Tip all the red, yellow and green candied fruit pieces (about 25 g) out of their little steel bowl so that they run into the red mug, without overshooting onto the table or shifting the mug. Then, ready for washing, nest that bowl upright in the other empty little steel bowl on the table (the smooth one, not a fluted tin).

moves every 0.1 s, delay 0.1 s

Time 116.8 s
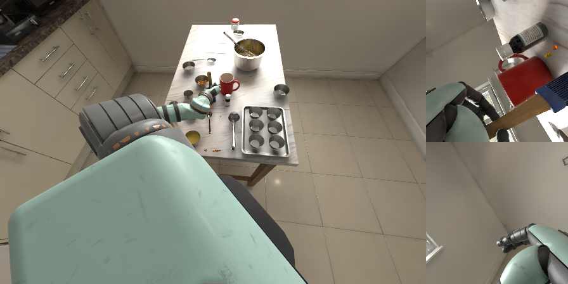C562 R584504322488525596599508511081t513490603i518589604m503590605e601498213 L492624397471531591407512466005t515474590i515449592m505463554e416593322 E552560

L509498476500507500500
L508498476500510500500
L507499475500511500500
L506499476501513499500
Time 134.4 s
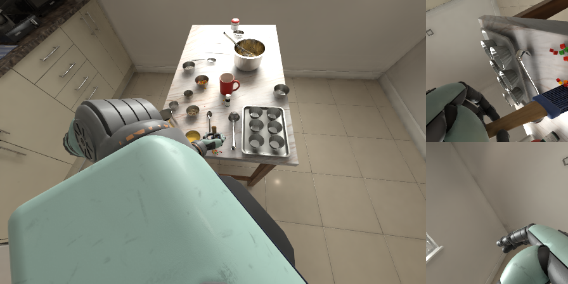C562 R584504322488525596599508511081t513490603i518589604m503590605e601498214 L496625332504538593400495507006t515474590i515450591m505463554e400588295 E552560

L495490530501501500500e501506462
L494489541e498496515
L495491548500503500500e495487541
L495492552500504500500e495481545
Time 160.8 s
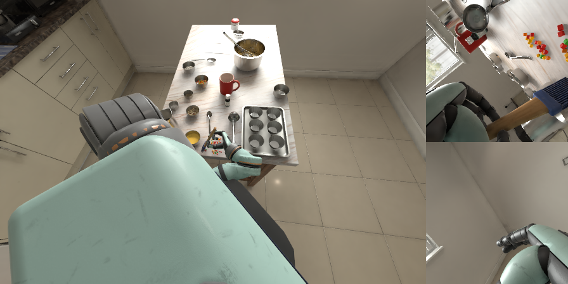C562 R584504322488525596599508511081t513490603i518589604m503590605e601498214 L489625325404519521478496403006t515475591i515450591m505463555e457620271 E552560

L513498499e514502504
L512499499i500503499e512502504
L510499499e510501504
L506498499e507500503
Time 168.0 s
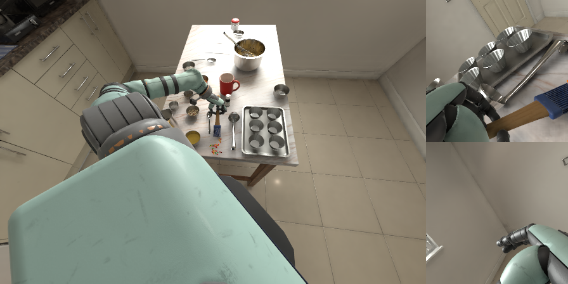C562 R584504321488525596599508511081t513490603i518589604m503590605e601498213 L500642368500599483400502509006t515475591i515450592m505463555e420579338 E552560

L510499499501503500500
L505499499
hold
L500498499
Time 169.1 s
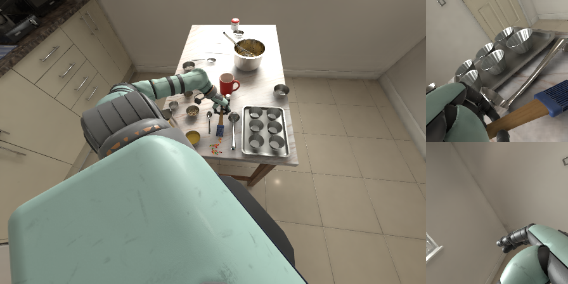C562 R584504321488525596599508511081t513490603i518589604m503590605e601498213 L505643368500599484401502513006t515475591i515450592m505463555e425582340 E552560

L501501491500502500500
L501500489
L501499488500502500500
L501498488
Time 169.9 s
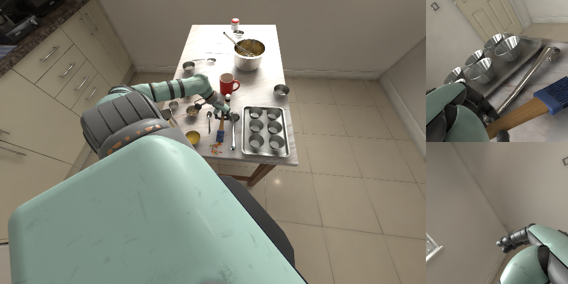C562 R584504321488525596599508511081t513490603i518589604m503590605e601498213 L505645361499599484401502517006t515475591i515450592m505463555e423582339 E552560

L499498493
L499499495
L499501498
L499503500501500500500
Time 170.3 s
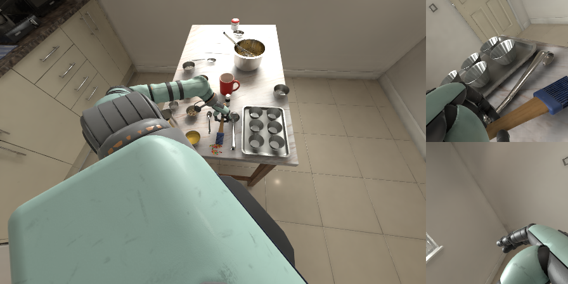C562 R584504321488525596599508511081t513490603i518589604m503590605e601498213 L505645358499599484402502518006t515475591i515450592m505463555e422582338 E552560

L499505501502499500500
L499508502502498500500
L498509502502498500500
L498510501503498500500
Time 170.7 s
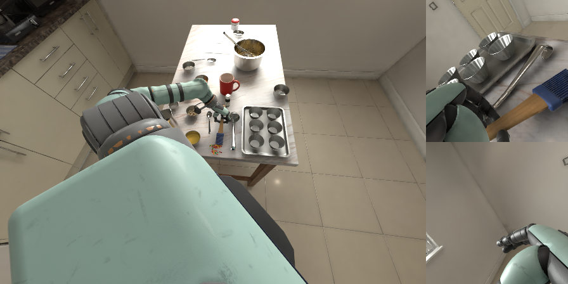C562 R584504321488525596599508511081t513490603i518589604m503590605e601498213 L504648359499599485401501516006t515475591i515450592m505463555e422584337 E552560

L498509500503499501500
L498507500502499501500
L499504500502499500500
L500502500
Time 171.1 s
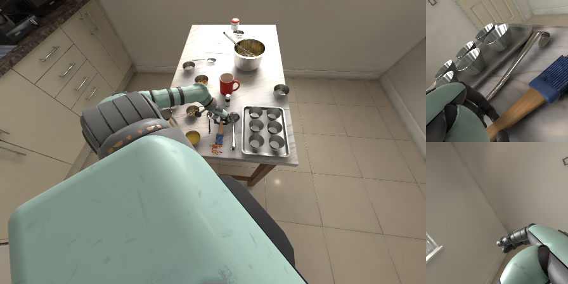C562 R584504321488525596599508511081t513490603i518589604m503590605e601498213 L503653360498599488401500514006t515475591i515450592m505463555e422586335 E552560

hold
hold
hold
hold
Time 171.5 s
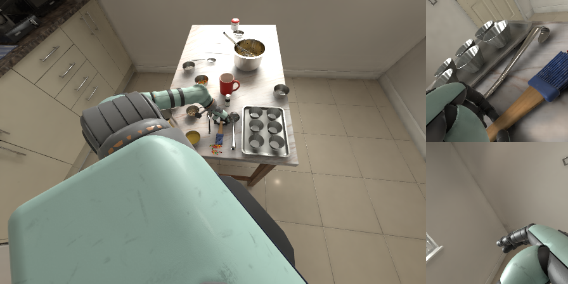C562 R584504321488525596599508511081t513490603i518589604m503590605e601498213 L503653360499599489401500514006t515475591i515450592m505463555e422587335 E552560

hold
Li501503499
Lt500499500i500501500
Lt500501500i500499500
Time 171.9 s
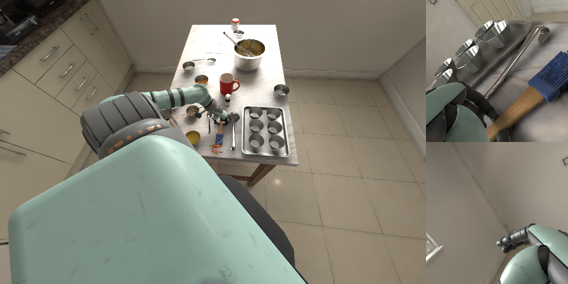C562 R584504322488525596599508511081t513490603i518589604m503590605e601498213 L503653360499599489401500514006t515475591i515450592m505463555e422587335 E552560

Lt500502500i500499500
Lt500502500i500498500
Lt500503500i500498499
Lt499505500i499494499m500500501
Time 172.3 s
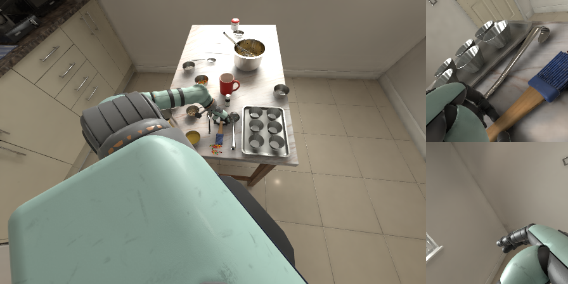C562 R584504321488525596599508511081t513490603i518589604m503590605e601498213 L503653360499599490401500514009t515477591i515448592m505463555e422587335 E552560

Lt499502500m500501504
Lm500501506
Lm500500505
Lm500500504
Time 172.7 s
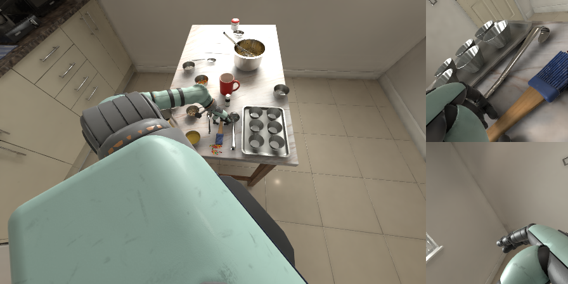C562 R584504321488525596599508511081t513490603i518589604m503590605e601498213 L503653360499599490401500514014t514480591i514442591m505464559e422587335 E552560

L499496498
L499493499
L500488499
L499483499
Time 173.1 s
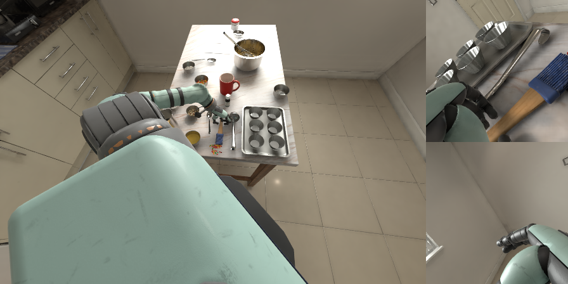C562 R584504321488525596599508511081t513490603i518589604m503590605e601498213 L503652360499599490401500514014t514480591i514442591m505464562e422585336 E552560

L497475501
L496467503e492482506
L494463506e492479506
L493464508
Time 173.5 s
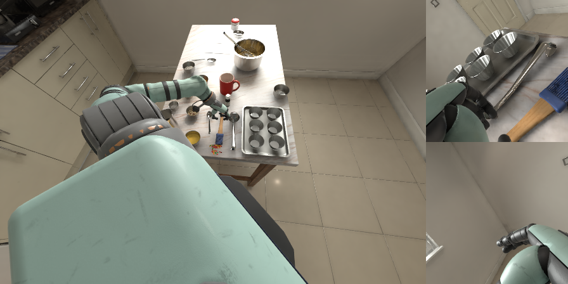C562 R584504321488525596599508511081t513490603i518589604m503590605e601498213 L502642361499599490401500514014t514480591i514442591m505464562e419579337 E552560

L494472507
L495483505
L497491502
L499496500
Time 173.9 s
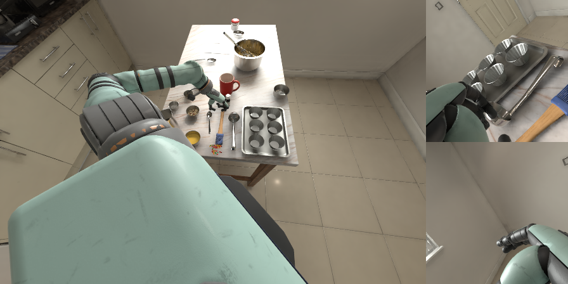C562 R584504321488525596599508511081t513490603i518589604m503590605e601498213 L500630365499599490401500514014t514480591i514442591m505464562e416571339 E552560

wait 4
L500498498
hold
hold
hold
Lt500504503i499493503m500499504
Lt501518511i499476507m499491519
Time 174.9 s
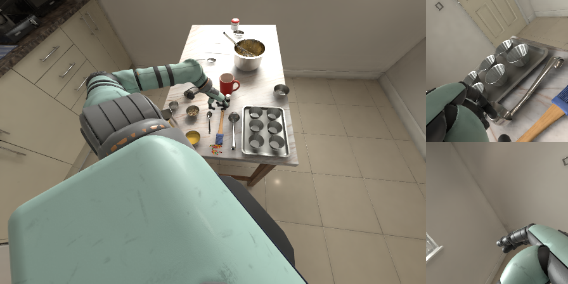C562 R584504321488525596599508511081t513490603i518589604m503590605e601498213 L500630365499599490401500514014t514480591i514442591m505464562e416571339 E552560

Lt500535509i501460503m498462534
Lt499542497i503461496m498434525
Lt497533489i505474492m499436507
Lt498519487i504486493
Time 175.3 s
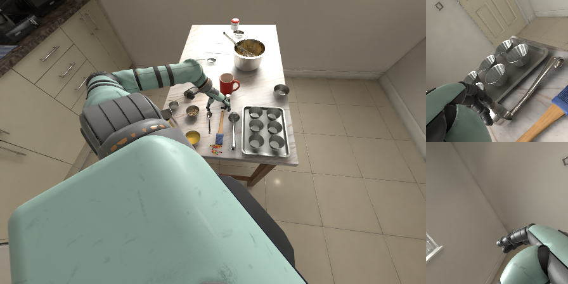C562 R584504321488525596599508511081t513490603i518589604m503590605e601498213 L499630365499599490401500514081t514512602i514404596m503429597e416571339 E552560

Lt500508493
Lt501503497
L500498499500499500500t501498502i500502502m501502502
L498497501500496499500t500496504i500505504m501504504
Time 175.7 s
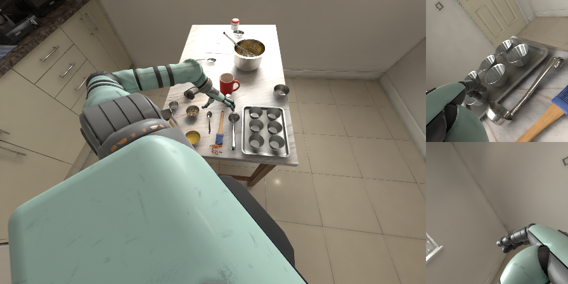C562 R584504321488525596599508511081t513490603i518589604m503590605e601498213 L500630365499599490401500514081t513531590i518390590m503390591e416571339 E552560

L495496503499493497500t500496504m500505504
L492495506498489495500t500497503i500504504m500505504
L490494508498486494500t500498502i500503503
L489494509498485494500t500498501
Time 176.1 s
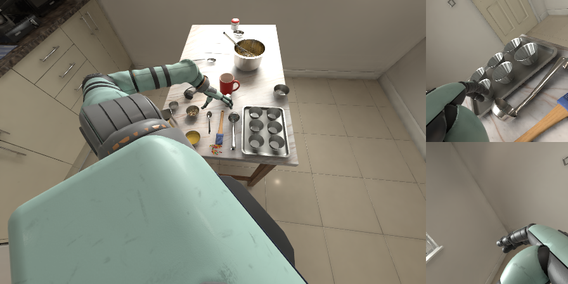C562 R584504321488525596599508511081t513490603i518589604m503590605e601498213 L498629367504599488400505503081t513527594i518395594m503395596e413571337 E552560

L489495510498484493500t500498501
L489495510498484493500t500499500i500503502m500502501
L489495510497484493500i500501500m499500500
L489495510497484493500t500499500m500499500
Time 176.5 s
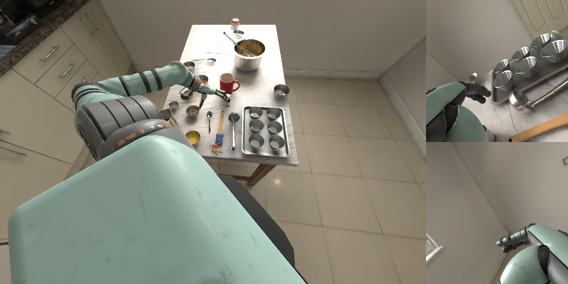C562 R584504322488525596599508511081t513490603i518589604m503590605e602498213 L493627372519597487404516476081t513525595i518398597m504398597e407573328 E552560

L489495510498484493500
L490496510498484494500i500499500
L490496510498484494500
L490496510498484493500m500501500
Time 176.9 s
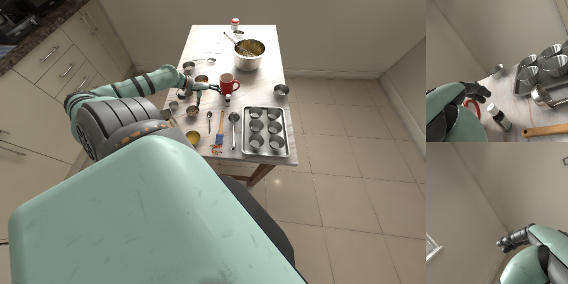C562 R584504322488525596599508511081t513490603i518589604m503590605e602498213 L489625377531594488414522455081t513524595i518398596m503397597e404574324 E552560

L490496509498484493500
L490497510498484493500
L491497510498484493500
L491498510497484493500
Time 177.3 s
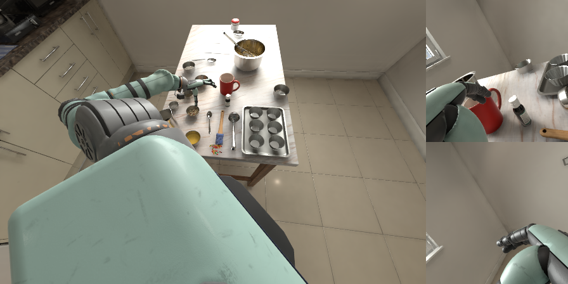C562 R584504322488525596599508511081t513490603i518589604m503590605e602498213 L485624383544590495433529432081t513524595i518398596m504397597e401576317 E552560

L491497510497484493500
L491498510498484493500
L491498510498484493500
L491498510498484493500
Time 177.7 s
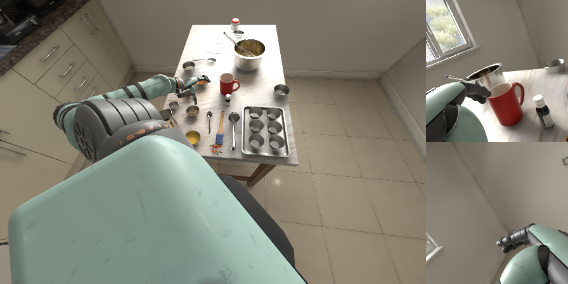C562 R584504322488525596599508511081t513490603i518589604m503590605e602498213 L481624388553585502452532418081t513524595i518398596m504398597e400575315 E552560

L492498510498484494500
L492498510498483494500
L491499511498483493500
L491500511497484493500
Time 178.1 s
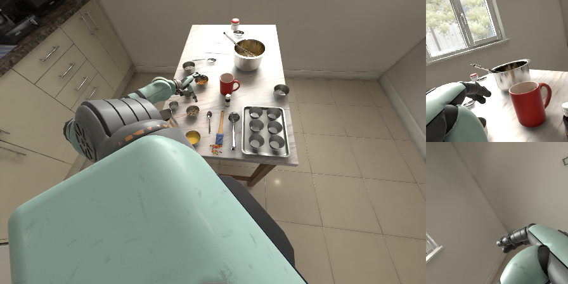C562 R584504322488525596599508511081t513490603i518589604m503590605e602498213 L478623393560579513477532408081t513524595i518398596m504398597e403586308 E552560

L492500510497484493500
L492500510498483494500
L492500511498483494500
L493501511498483493500
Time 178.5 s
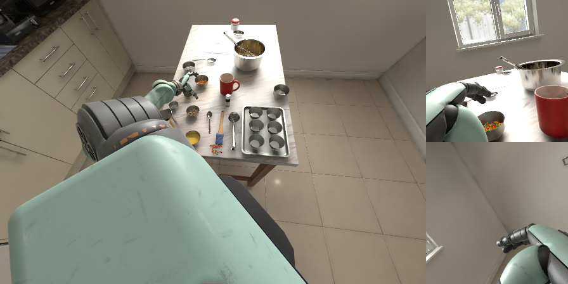C562 R584504322488525596599508511081t513490603i518589604m503590605e602498213 L474624399563573525504529404081t513524595i518398596m503398597e413601301 E552560

L493501511498484493500
L493501511497484494500
L494501511497483494500
L494501511498483494500
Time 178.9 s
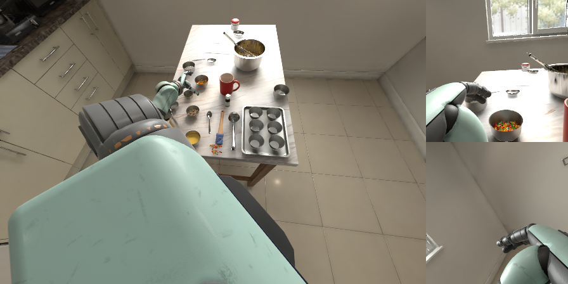C562 R584504322488525596599508511081t513490603i518589604m503590605e602498214 L471625406563568539534522408081t513524595i518398596m503398597e431614298 E552560

L494501511498484493500
L494502512498484493500
L494502512498483494500
L495502512497483494500
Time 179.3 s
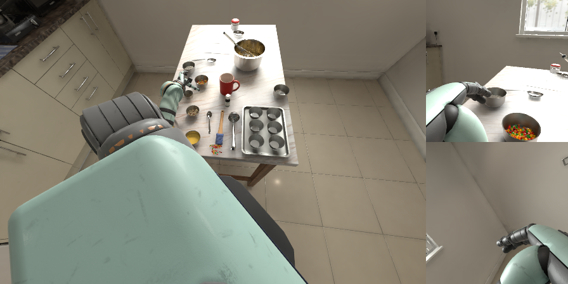C562 R584504322488525596599508511081t513490603i518589604m503590605e601498214 L468626411559563550555515417081t513524595i518398596m504398597e443618298 E552560

L495502512497484494500
L495502512498484494500
L495501511498485494500
L496501509498488495500
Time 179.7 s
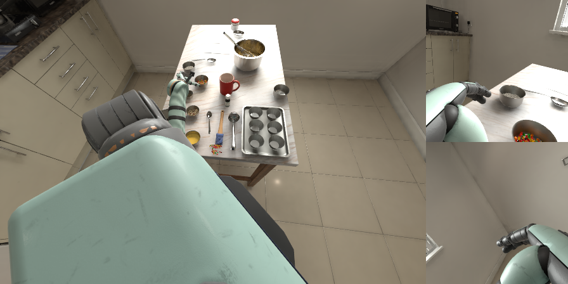C562 R584504322488525596599508511081t513490603i518589604m503590605e601498213 L465628418551559562576503435081t513524595i518398596m503398597e462620303 E552560

L498500506499491497500
L499499503499494499500
hold
hold
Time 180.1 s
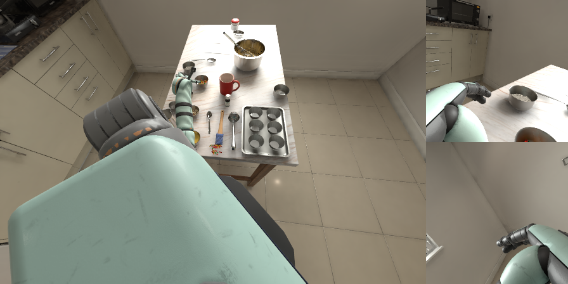C562 R584504322488525596599508511081t513490603i518589604m503590605e601498213 L464629420546559567583499444081t513524595i518398596m504398597e468620306 E552560

hold
L504501504t500500501i500501501
L508506510t499500500i500504502m500501500
L513514517t500502499i500502501m500502501
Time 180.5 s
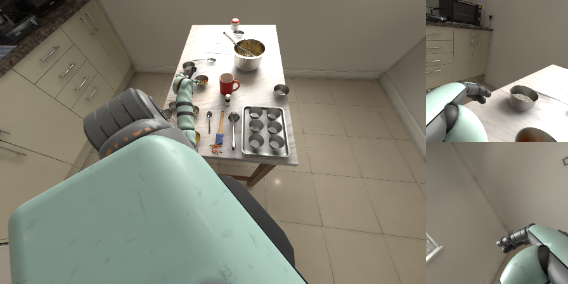C562 R584504322488525596599508511081t513490603i518589604m503590605e601498213 L465629422545559567583499445081t513523595i518398596m504398597e469619307 E552560

L517520523t500498502i500502501m500502502
L517523524t500497502i500503502m500501501
L515523520t500498501i500502501m500501501
L511518513t500498501i500501500
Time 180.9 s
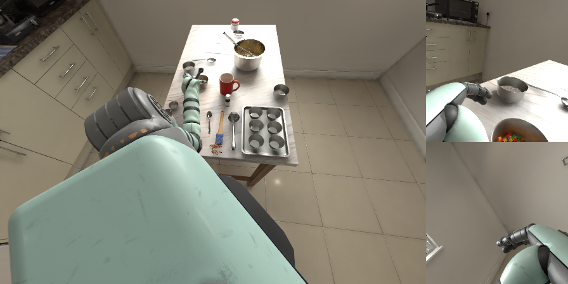C562 R584504322488525596599508511081t513490603i518589604m503590605e601498213 L471638431545559567583499445081t513522597i518401598m504399599e472616315 E552560

L506512508t500495502i500503501m500503501
L503508504t500500501i500500501m500502501
L502504502t500498501i500499499m500501500
Lt500492503i500503501m500503501
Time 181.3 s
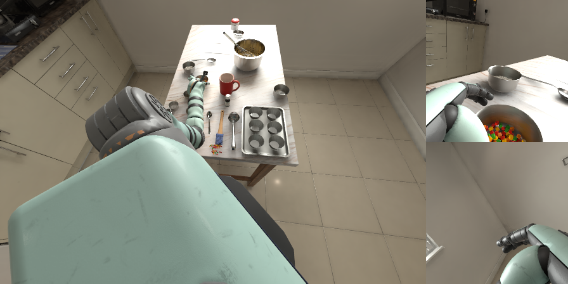C562 R584504321488525596599508511081t513490603i518589604m503590605e601498213 L475646436545559567583499444081t513519599i518403599m504402600e475614320 E552560

Lt500499500i500501501m500499500
Lt500495502i500505503m500502501
Lt500504499i500499500m500500501
Lt500497502i500504502m500506504
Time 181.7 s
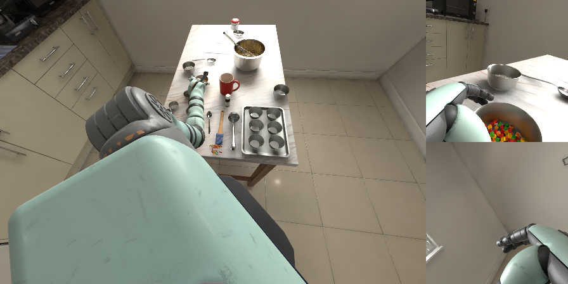C562 R584504321488525596599508511081t513490603i518589604m503590605e601498213 L475646436545559567583499445081t513515600i518406601m504403600e475614320 E552560

Lt500492504i500508504m500511505
Lt500490504i500510504m500512503
Lt500489503i500510503m500511502
L500498499t500503499i500497499m500511501
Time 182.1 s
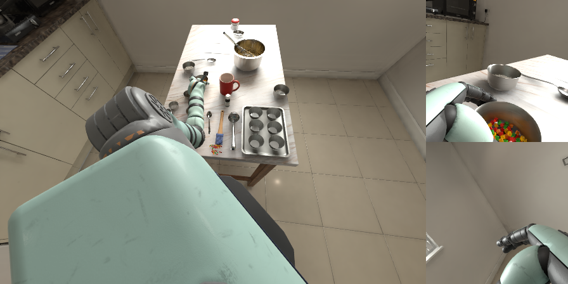C562 R584504321488525596599508511081t513490603i518589604m503590605e601498213 L475646436545559567583499445081t513509604i518413604m504414605e475614320 E552560

Lt500501500i500505502m500501501
Lt500492502i500512503m500501500
Lt500480504i499517503m500502500
Lt500477503m500505500
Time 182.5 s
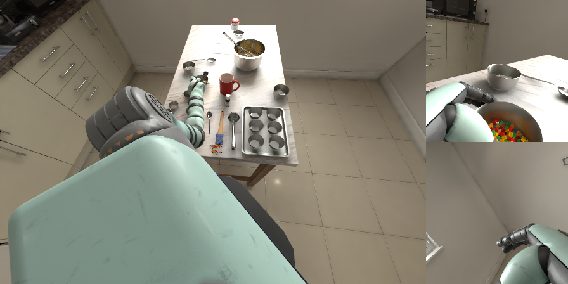C562 R584504321488525596599508511081t513490603i518589604m503590605e601498213 L475646436545559567583499445081t513510603i518415605m504418606e475614320 E552560

Lt500477504i499516501m500508500
Lt500477503i500518501
Lt500478503
Lt499478503i500516501
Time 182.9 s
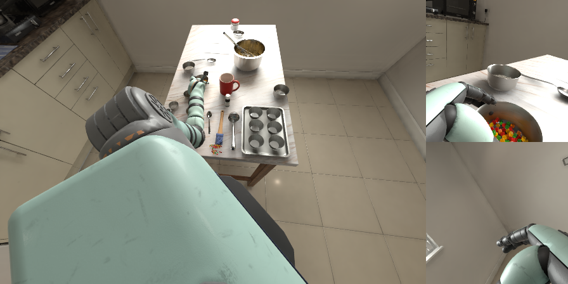C562 R584504322488525596599508511081t513490603i518589604m503590605e601498214 L475646436545559567583499445077t513508604i518417605m504420606e475614320 E552560

hold
hold
hold
L499497499
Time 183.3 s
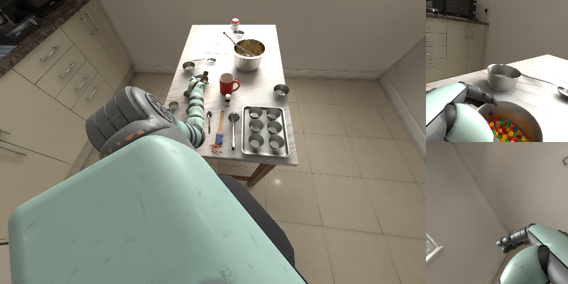C562 R584504322488525596599508511081t513490603i518589604m503590605e601498214 L475646436545559567583498445076t513507604i518417605m504420606e475614320 E552560

L499496499
L500494499
L500493499
L500494499
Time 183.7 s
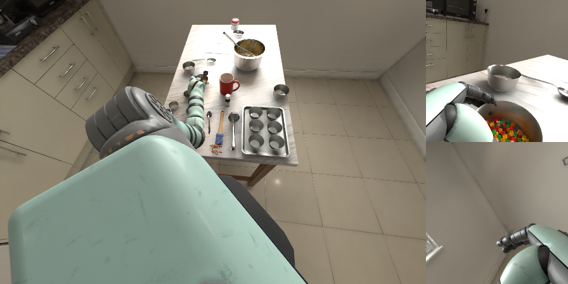C562 R584504322488525596599508511081t513490603i518589604m503590605e601498213 L475645436545559567583499445076t512507604i518417605m504419606e475614320 E552560

hold
hold
hold
L500493498t502479503
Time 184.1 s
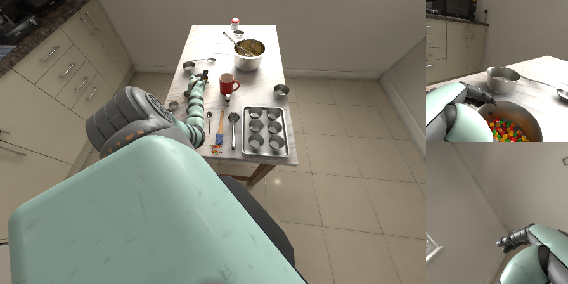C562 R584504321488525596599508511081t513490603i518589604m503590605e601498213 L475644436545559567583499445076t512507604i518417605m504419606e475614320 E552560

L500487496501501500500e496503497
L500481492501502500500e492505493
L500476487500504500500e491506490
L503476479500509500500
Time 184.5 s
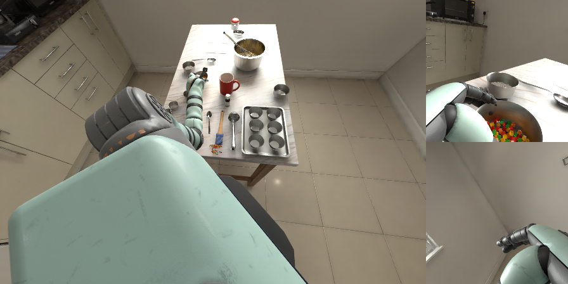C562 R584504321488525596599508511081t513490603i518589604m503590605e601498213 L475638434547559566582499443076t512507604i518417605m504419606e473615318 E552560

L506478471500513500500
L508482466500514500500
L508485463500515500500
L508489461500515500500e463505473
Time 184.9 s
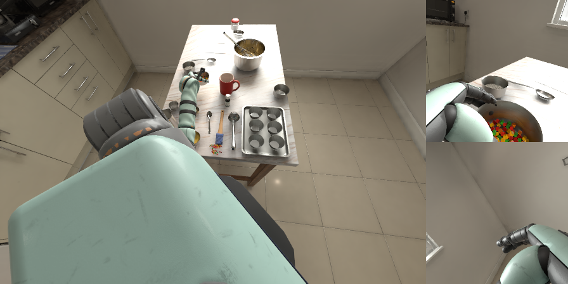C562 R584504321488525596599508511081t513490603i518589604m503590605e601498213 L479629419559559555568499427076t512507604i518417605m504420606e463620305 E552560

L508492461500515499500e451500475
L507495460499515499500e448495476
L506497459499515500500e454493476
L505498460500516500500e461492476
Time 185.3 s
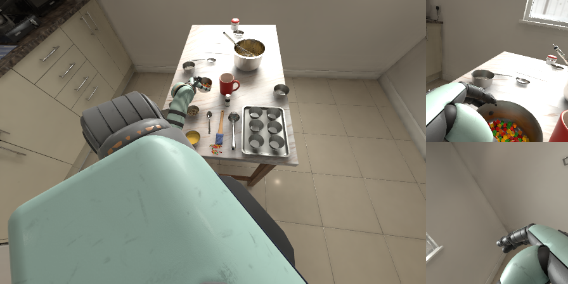C562 R584504322488525596599508511081t513490603i518589604m503590605e601498213 L482628401569560541551499414076t512507604i518417605m504420606e443619294 E552560

L504498460500516499500e463489476
L503497460500515499500
L503498459500515499500
L503498459500515499500t503479503i498517502
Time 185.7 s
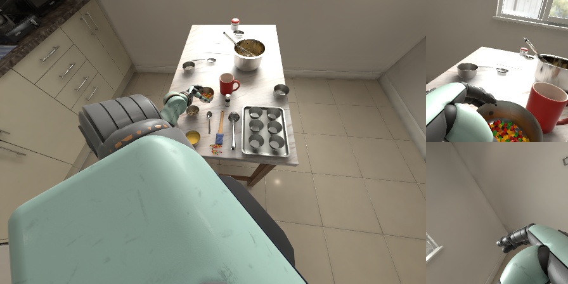C562 R584504322488525596599508511081t513490603i518589604m503590605e601498214 L484627383577560524531499405076t512507604i518417605m504420606e428614283 E552560

L502498460500515500500
L502498460499515500500
L502498460499515499500
L501498460500515499500
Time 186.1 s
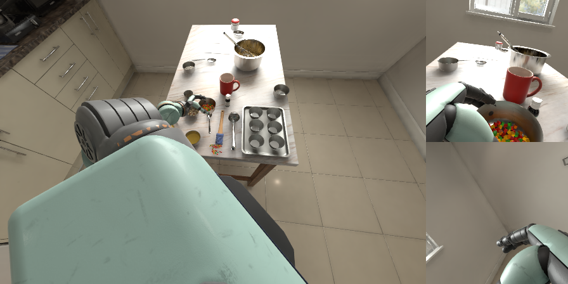C562 R584504322488525596599508511081t513490603i518589604m503590605e602498214 L486627368580560509512499401076t514507604i517416605m503420606e418607278 E552560

L501498459500515500500t499479503e472472489
L501499459500515500500e474471492
L501499460500515499500e473468498
L501500461500515499500e473466503
